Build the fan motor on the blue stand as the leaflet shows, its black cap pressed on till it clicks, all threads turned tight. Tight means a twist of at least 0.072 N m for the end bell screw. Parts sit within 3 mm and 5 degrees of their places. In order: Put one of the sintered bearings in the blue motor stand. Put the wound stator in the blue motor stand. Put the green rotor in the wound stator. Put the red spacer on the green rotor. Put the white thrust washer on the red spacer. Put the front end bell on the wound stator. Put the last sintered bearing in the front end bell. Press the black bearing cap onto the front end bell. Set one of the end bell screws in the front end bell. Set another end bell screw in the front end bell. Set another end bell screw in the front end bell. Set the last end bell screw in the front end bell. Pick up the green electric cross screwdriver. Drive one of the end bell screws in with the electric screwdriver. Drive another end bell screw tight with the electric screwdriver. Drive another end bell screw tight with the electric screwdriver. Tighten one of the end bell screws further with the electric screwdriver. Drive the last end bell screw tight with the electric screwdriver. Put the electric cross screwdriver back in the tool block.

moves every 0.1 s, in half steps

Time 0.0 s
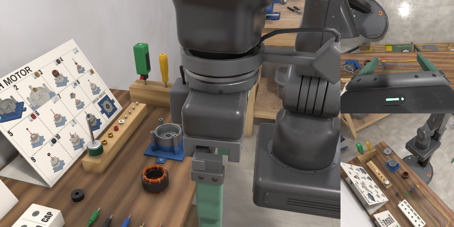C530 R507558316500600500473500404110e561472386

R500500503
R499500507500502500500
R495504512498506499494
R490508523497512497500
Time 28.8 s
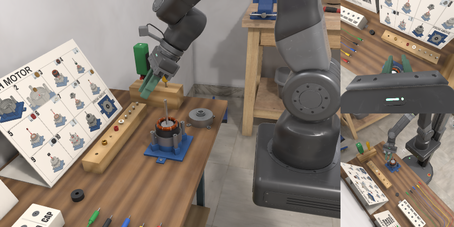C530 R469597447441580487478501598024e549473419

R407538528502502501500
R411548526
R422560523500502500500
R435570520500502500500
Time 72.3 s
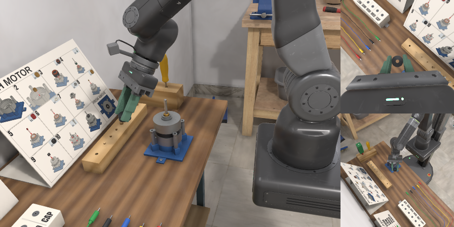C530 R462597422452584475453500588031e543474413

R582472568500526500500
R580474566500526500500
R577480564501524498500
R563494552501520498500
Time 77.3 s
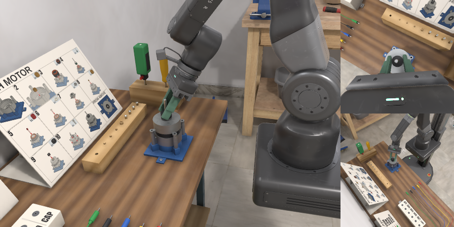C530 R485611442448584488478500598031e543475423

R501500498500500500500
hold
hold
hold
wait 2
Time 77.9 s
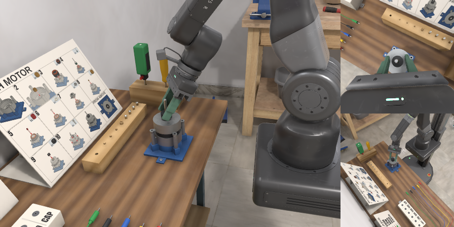C530 R485611442448584488478500598042e543475423

R500490500
R500476500
R501456498
R500438500
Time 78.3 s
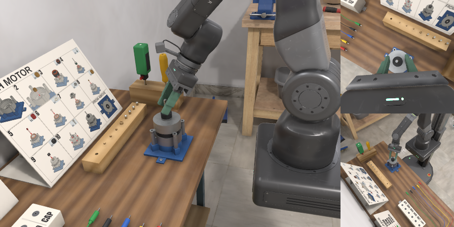C530 R485604442448584488478500597042e548473420

R491430508501500496500
R477434520502502491491
R452466540503502481500
R430500556505504473484
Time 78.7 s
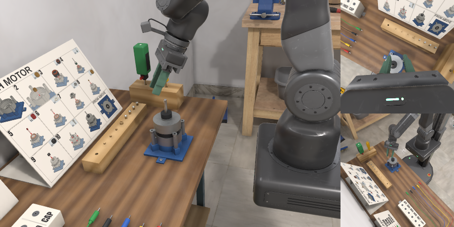C530 R478594448456589490479501598026e555471415

R417522566506504468500
R420526566509504468494
R427538561509504468500
R435554555506504468500
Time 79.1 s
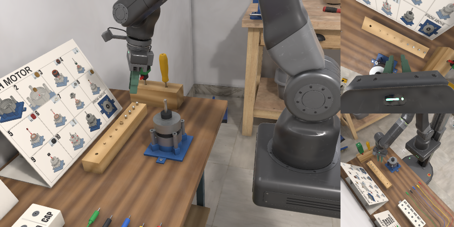C530 R461601461479598496482500598020e532479423

R445570548505504470500
R455578540506504471500
R467576529507502480500
R479566519503502487500
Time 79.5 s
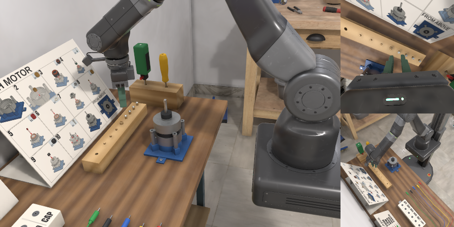C530 R452617469498600499484500599020e510493431

R492546509502502494500
R499528504
R501512498500500500500
R501502498500500500500
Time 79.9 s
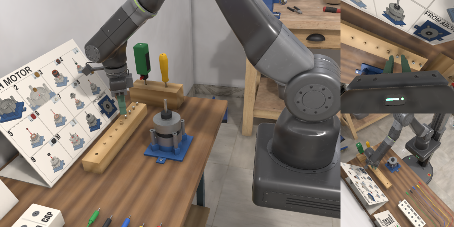C530 R451623470500600500484500599020e504498433

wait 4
R503498500
hold
hold
hold
R501508498
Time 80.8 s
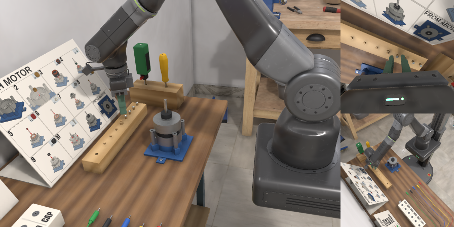C530 R451623470500600500484500599020e504498433

R500520497
R500524497
R501520498
R501510498
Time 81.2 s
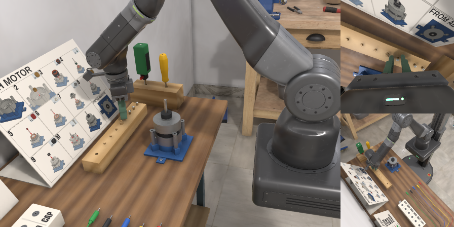C530 R451628470500600500484500599020e502500434

hold
hold
R502498501500500500480
hold
hold
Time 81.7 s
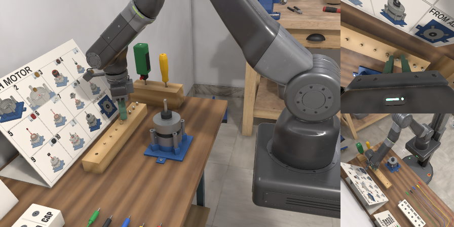C530 R451628470500600500484500599020e501500434

hold
hold
hold
hold
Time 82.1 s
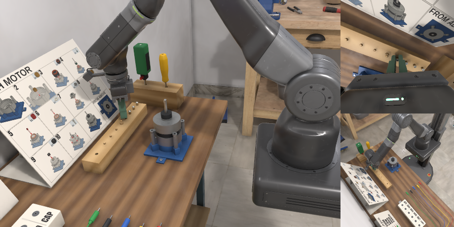C530 R451628470500600500484500599007e501500434

hold
R501490498
R501478498
R501460498
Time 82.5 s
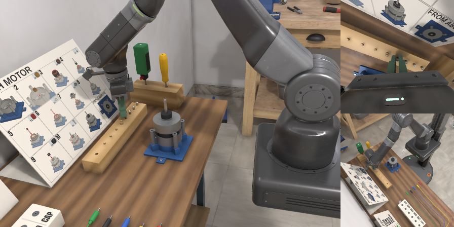C530 R451626470500600500484500599007e502499433

R504448495
R515448476500494500500
R529452454500490500500
R540460432500484500500
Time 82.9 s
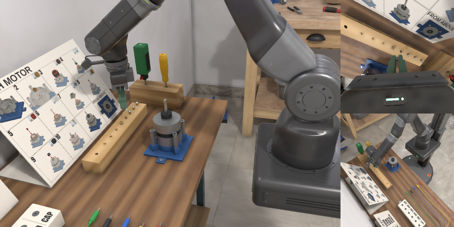C530 R454615466500600500481500598007e510492429

R549468416500480500500
R556474408500480500500
R556476408498480499500
R553480411498480499500
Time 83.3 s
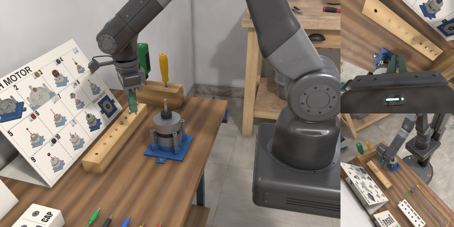C530 R464609447500600500467499594007e521483418

R549488421498482499500
R542508449500488500500
R533528481500494500500
R521530500
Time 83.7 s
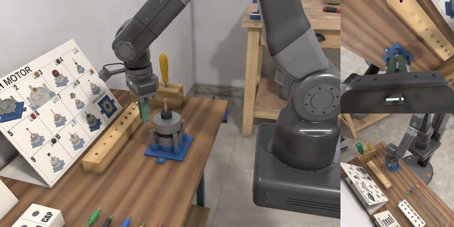C530 R473611435500600501458499591007e526480413

R515522505
R509510502
R504502501
hold
hold
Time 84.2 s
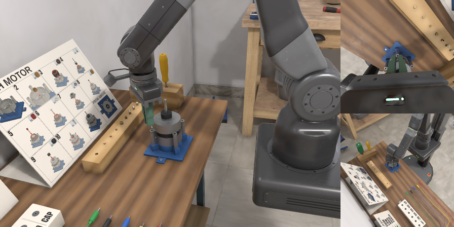C530 R475614436500600500458500591007e525481413

R500504500
R500510500
R502514501
R503512500
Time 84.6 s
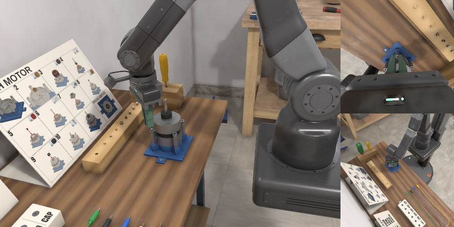C530 R475616436500600500458500591007e523481413

R503512500
R501510498
R500510500
R500508500
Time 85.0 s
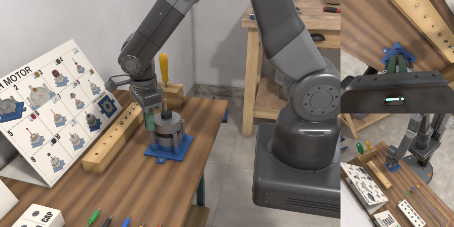C530 R475618436500600500458500591007e521483414

R503506500
hold
hold
R503500500500498500510
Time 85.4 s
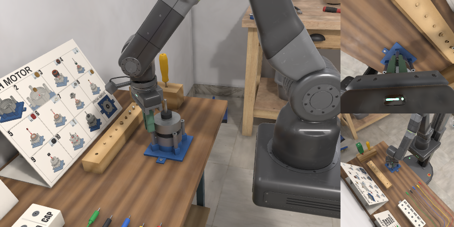C530 R475619436500600500458500591007e520483414

R503500500500500500508
hold
hold
R500500500
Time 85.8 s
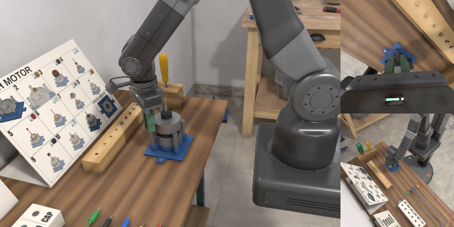C530 R475619436500600500458500591015e520483414

R500498500
hold
hold
R501490498
R498478499
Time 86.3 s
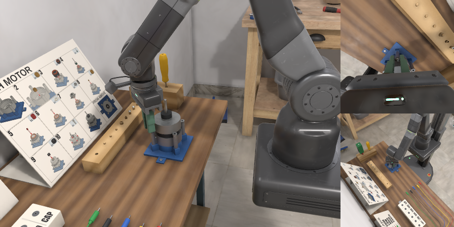C530 R475618436500600500458500591015e521483414

R488460495
R479448497500496500505
R477450530500488500500
R481462571500480500500
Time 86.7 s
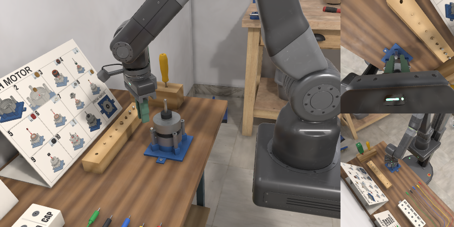C530 R471609438500600501454500589020e526480414

R483478596500474500497
R484492605500470500500
R482498606500470500500
R482500606500470500503
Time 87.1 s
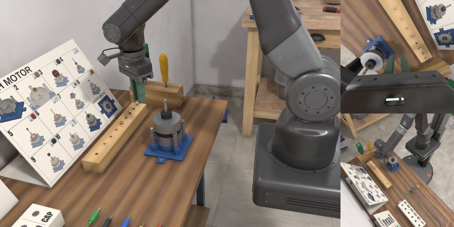C530 R467606460500600500437500577017e523483424

R482508603500470500500
R483518602500470500500
R483534596502470501500
R485546588502472501500
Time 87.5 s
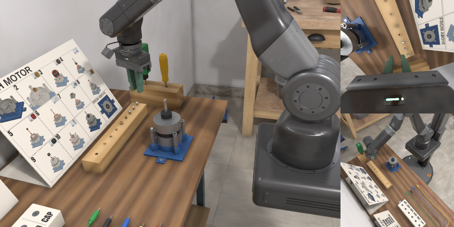C530 R463610482500600499421501561020e515490437

R489552567503478500500
R492550546503484500500
R496538523502492501500
R499526507
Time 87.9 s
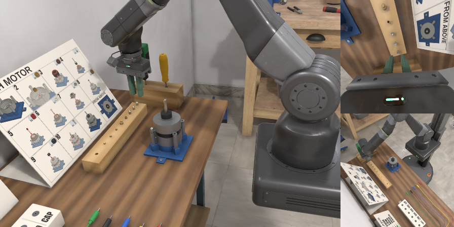C530 R461621493500600500414500551020e509499445

R501512498
R501502498500500500500
R501498498
hold
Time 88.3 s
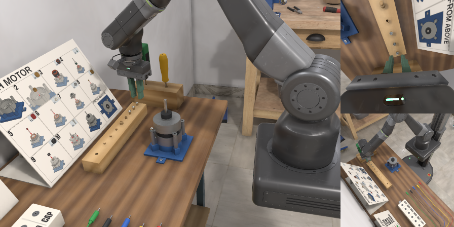C530 R461623493500600500414500551020e508500446

hold
hold
R500508497
R498518499
R498522499
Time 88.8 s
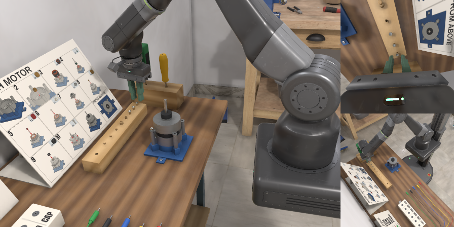C530 R460625493500600500414500551020e507501446

R500520497
R503512497
hold
hold
